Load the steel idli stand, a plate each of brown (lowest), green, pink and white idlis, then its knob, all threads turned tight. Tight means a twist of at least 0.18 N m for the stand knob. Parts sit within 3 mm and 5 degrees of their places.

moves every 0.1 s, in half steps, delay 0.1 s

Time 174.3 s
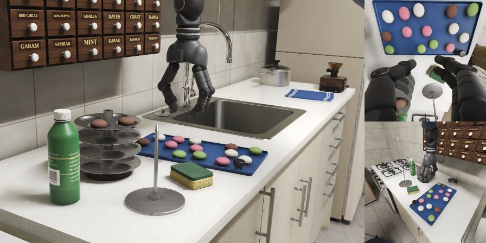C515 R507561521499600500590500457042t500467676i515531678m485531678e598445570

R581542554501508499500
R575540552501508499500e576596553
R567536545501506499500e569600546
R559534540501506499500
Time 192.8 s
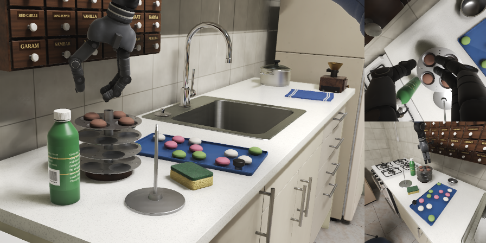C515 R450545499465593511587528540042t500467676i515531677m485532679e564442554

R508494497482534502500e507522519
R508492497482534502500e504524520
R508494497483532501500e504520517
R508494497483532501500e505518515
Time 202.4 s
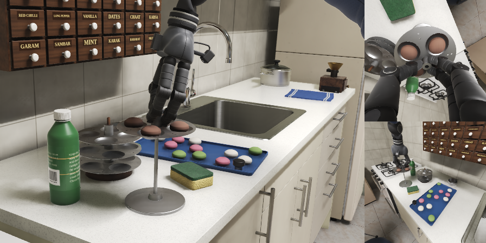C515 R491550457476596483534491406009t500484675i515515677m485515677e570449562

hold
R501516499e495522509
R501538499e488532511
R501558499e482536508
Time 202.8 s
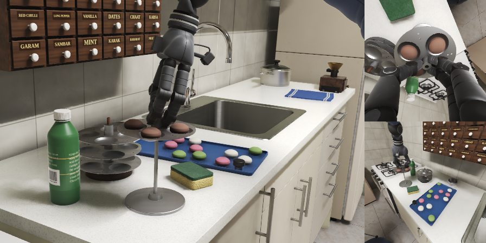C515 R491552457476595483534491406009t500484675i515515677m485515677e569450562

R503562497e481534507
R503566497e479536508
R503568497e479538508
R503568497e482526502
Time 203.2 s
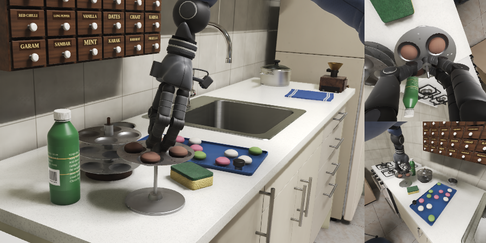C515 R491565457476596483534491406009t500484675i515515677m485515677e564456563

R504564498e486508495
R504552498e488506495
R503540497
R501528499
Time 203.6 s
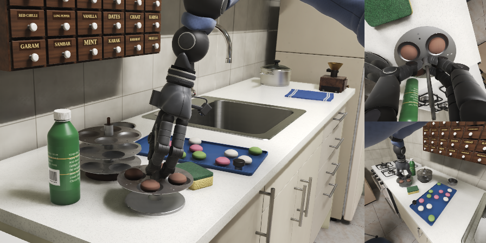C515 R491579457476596483534491406009t500484675i515515677m485515677e560458561

R503520500
R503508500
hold
hold
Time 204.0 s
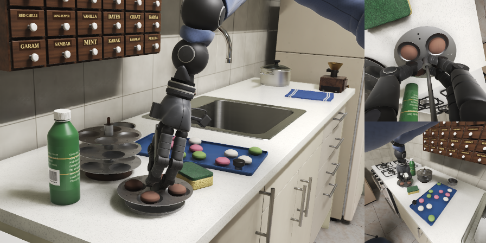C515 R491584457476595482534491406009t500484675i515515677m485515677e558461561

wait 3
R501498499
hold
hold
Rt500512495i500489496m500491497
Rt500504499i500496499m500497499
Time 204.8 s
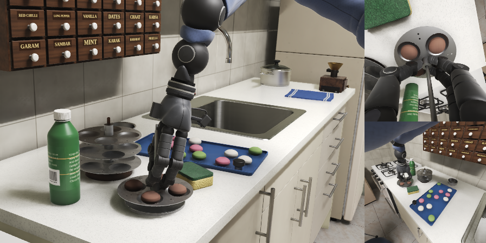C515 R491584457476595482534491406010t500483676i515516678m485516678e558461561

Rt500499500i500501500m500501500
Rt500498500i500502500m500502500
Rt500497500i500503500m500503500
Rt500496500i500504500m500504500
Rt500494500i500507500m500507500
R503498497
hold
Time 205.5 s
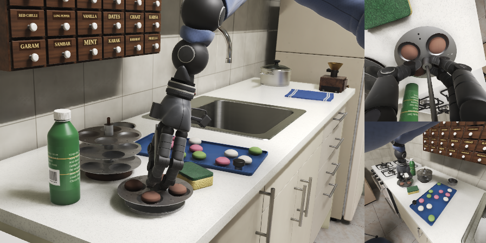C515 R491584458476595482534491406020t500478676i515521678m485521678e558461561

Ri500501500
Rt500499500
hold
hold
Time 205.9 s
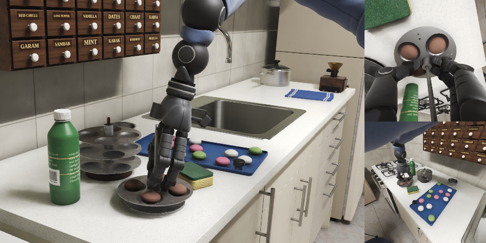C515 R491584457476595482534491406027t500475676i515524678m485524678e558461561

hold
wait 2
R501494499
R501474499
R501450496
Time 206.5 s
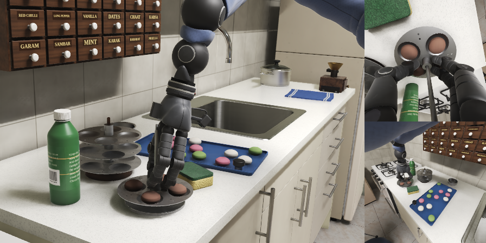C515 R491584458476596482534491406027t500475676i515524678m485524678e558461561

R501422496
R501402496e539468508
R500390497
R500390500
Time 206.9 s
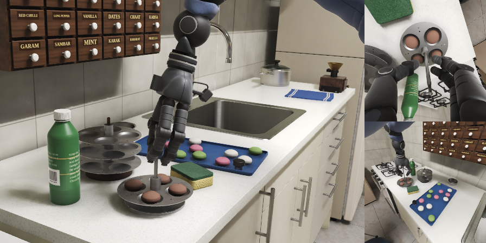C515 R491567457476595482534491406027t500475676i515524678m485524678e564454561

R492394506
R481406518503500497500e533474503
R458438543504502493500
R438472568509502487500
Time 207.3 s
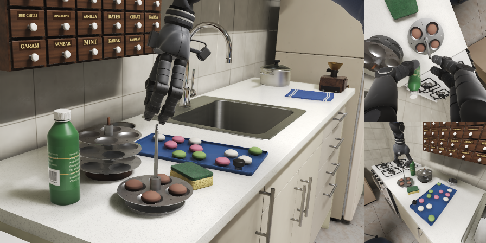C515 R489547460477596483533491406027t500475676i515524678m485524678e572445561

R426492582512504484500
R426498582513504482500e463486469
R429502581515504484500e453488463
R430506583515504484500e445486456
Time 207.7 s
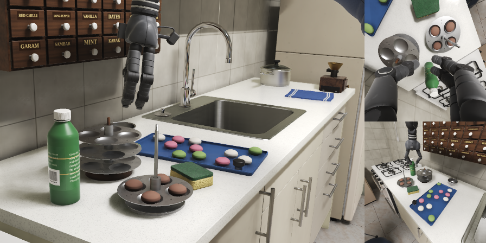C515 R474545478488599490531494405027t500475676i515524678m485524678e568442556

R433516580515504484500e441490455
R438526571514504488500
R457538550510502492500
R476540530506502497500
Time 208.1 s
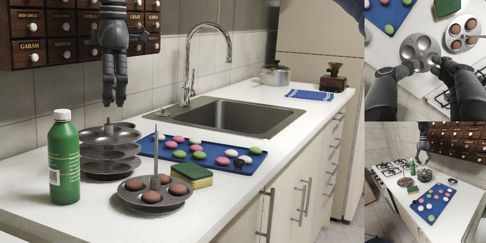C515 R461550494499600498528498404027t500475676i515524678m485524678e557440548

R493528510
hold
R503498497
hold
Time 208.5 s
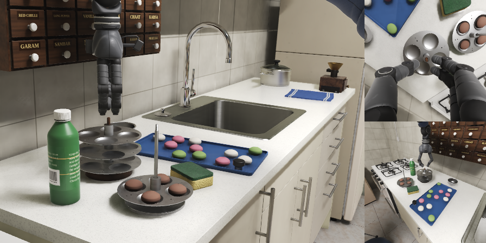C515 R459555496500600499527499404027t500475676i515524678m485524678e554442547

R501502499
R503518497
R503538497501500501500
R503546497
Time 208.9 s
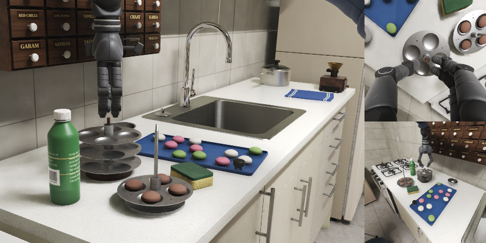C515 R459557496500600499527499404027t500475676i515524678m485524678e553442547

R501542499e485530508
R503530497500500500500e488526508
R503522497
R503508497
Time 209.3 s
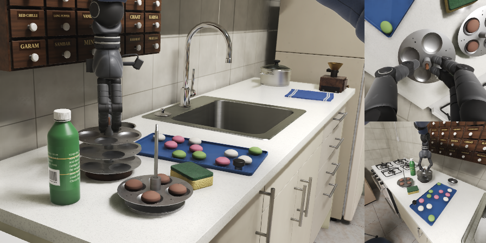C515 R459566496500600500527500404027t500475676i515524678m485524678e551447548

hold
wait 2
Rt500503500i500496500m500497500
Rm500496500
Rt500503500i500496500
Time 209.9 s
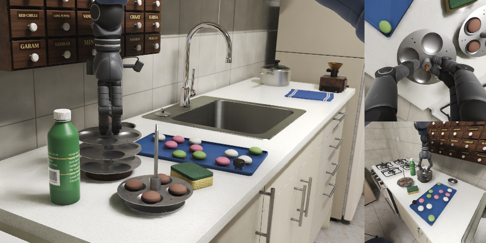C515 R459567496500600500527500404026t500475676i515523678m485524678e550448548

Rt500503500i500496500m500496500
Rt500503500i500496500m500496500
Rt500503500i500496500m500496500
Rt500503501i500495500m500496500
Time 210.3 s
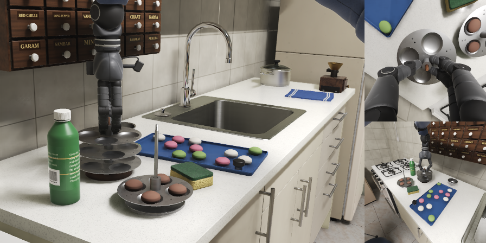C515 R459567496500600500527500404015t500480676i515517678m485518678e550448548

Rt500503501i500495500m500496500
Rt500499500i500499500m500501500
R501498499t500504498i500496498m500497499
Rt500510495i500492496m500493497
Rt500512495i500491496m500491496
R503492497t500508497i500493498m500494498
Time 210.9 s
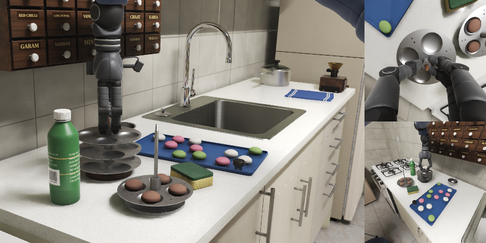C515 R459567496500600500527500404011t500482676i515515678m485516678e550448548

R503472497t500508497i500493498m500494498
R503446497
R503416497t500509497i500492497m500493498
R507400493t500510496m500492497e519462488
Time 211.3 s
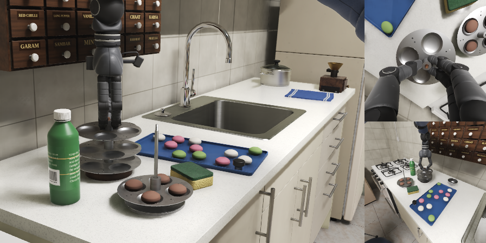C515 R459562496500600499527500404010t500483675i515515678m485516677e552445548

R527406468t500511496i500490496m500491497e521466489
R549428440t500512495m500490496e519470491
R566456422i500489495e515478492
R572472411501502499500i500489496e508484494
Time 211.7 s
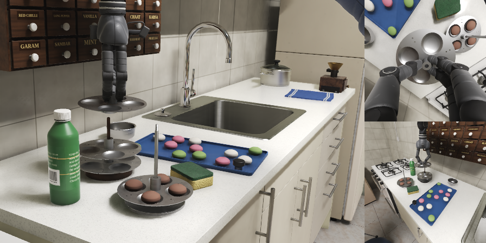C515 R464545491499600500527500404009t500483675i515515678m485515677e557437546

R576486410
R575490409
R575494409499502499500
R571498413
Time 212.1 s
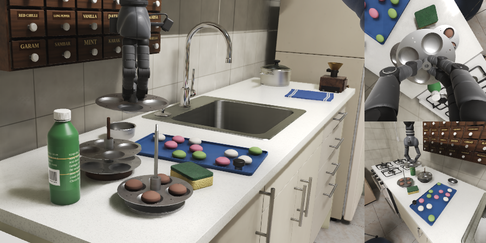C515 R478541473499600501526501404009t500483675i515514678m485515677e559433543

R559504429e490502493
R543508447
R523508472
hold
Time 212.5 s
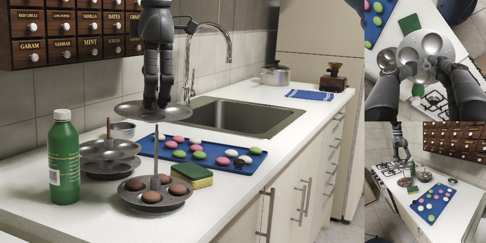C515 R490542458499600501525501403009t500483675i515514678m485515677e558431540

hold
hold
R503502497497500497500
R503508497494500497500
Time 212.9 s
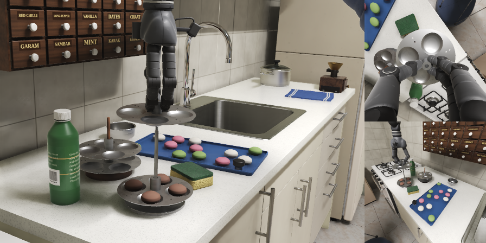C515 R491543457500600500525500403009t500483675i515514678m485515677e558431540

R501512499493500496500
R501514499
R503518497497500497500
R504520496
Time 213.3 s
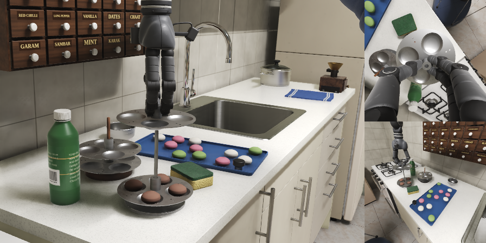C515 R491546457502600496525496403009t500483675i515514678m485515677e557434543

R503518497
R501514499
R501506499
R503500497
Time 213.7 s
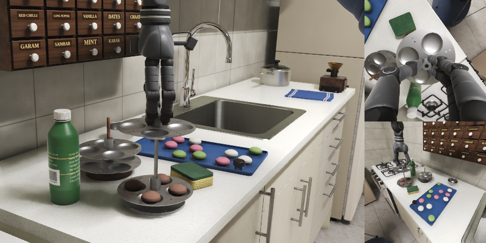C515 R491550457503600496525495403009t500483675i515514678m485515677e556436543

hold
hold
R503516497
R503536497e482526508
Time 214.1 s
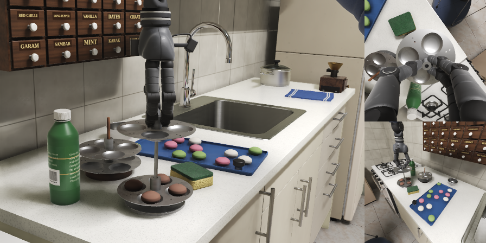C515 R491551457503600496525495403009t500483675i515514678m485515677e555436543

R501554499e475536510
R501560499e474538508
R501564499e475536507
R503560497e476534505
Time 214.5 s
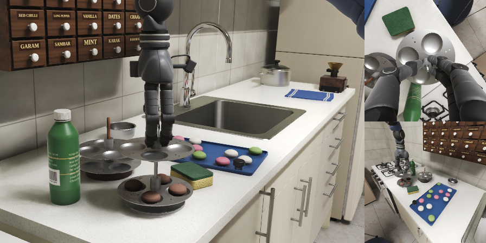C515 R491563457503600496525495403009t500483675i515514678m485515677e551441544

R503552497e479532505
R503540497e485528505
R503526497
R503516497
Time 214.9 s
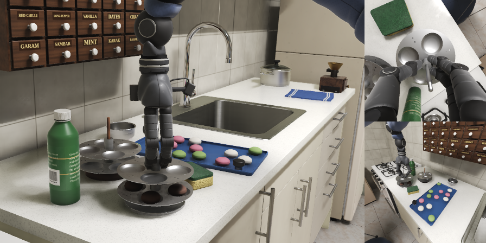C515 R491574457503600496525495403009t500483675i515514678m485515677e546447544

hold
R501500499
R501498499
hold
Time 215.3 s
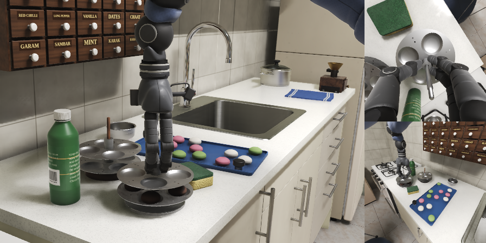C515 R491576457503600495525495403009t500483675i515514678m485515677e545448544

Rt500509497i500492497m500493498
Rt500503499i500497499m500498499
Rt500499500i500501500m500501500
Rt500498500i500502500m500502500
Rt500497500i500503500m500503500
Rt500496500i500504500m500504500
Rt500487500i500515500m500514500
Rt500489501i500515500
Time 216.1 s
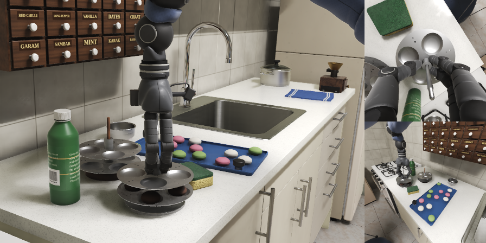C515 R491576457503600495525495403016t500479676i515518678m485519677e545448544

Rt500492501i500510500
hold
Rt500498500
hold
hold
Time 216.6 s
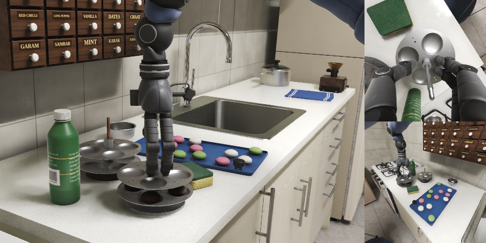C515 R491576457503600495525495403042t500467677i515531678m485531678e545448544

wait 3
R503494497
R501476499
R501452499
R501422499e529470504
R503402497e536462502
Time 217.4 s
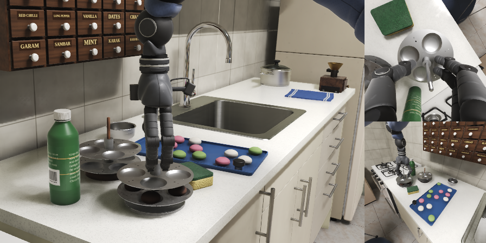C515 R491571457503600495525495403042t500467677i515531678m485531678e547446544

R503392497e540456498
R504396504e542458498
R513422536501496501500e553478521
R526458572501488501500e566502549
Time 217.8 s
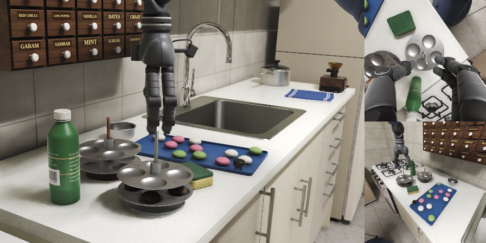C515 R491551457502600495525495403042t500467677i515531678m485531678e556437544

R536496595501482501500
R537518599501478501500e572510552
R537534593503476500500e566512546
R537542587504476501500e558524547
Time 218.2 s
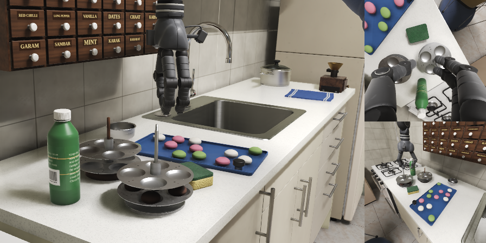C515 R497548475501600496536496407042t500467677i515532678m485531678e571438555

R534552585504474501500e557520541
R534556585504474501500e554524541
R532556583503476503500e552540547
R534558582503476503500e548558554
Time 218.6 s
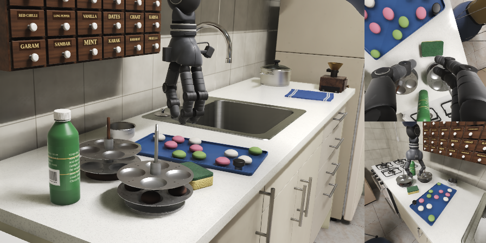C515 R504558494501600498553497415042t500467677i515532678m485531678e584442563

R534560582503476500500e547546543
R532562581503476500500e548532533
R531560576503478503500e548540533
R529560569503480503500e544552537
